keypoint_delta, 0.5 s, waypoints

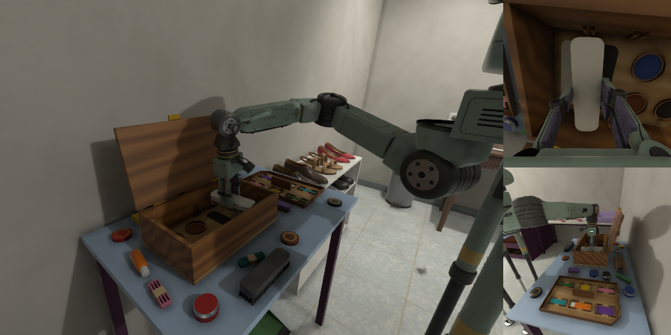R -51 365 673, 8 99 11, -51 13 -85, 43. Base. Camera 456, 1 36 93, 100 -3 0

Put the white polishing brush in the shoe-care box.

R516507524516491504517499528 B500500500
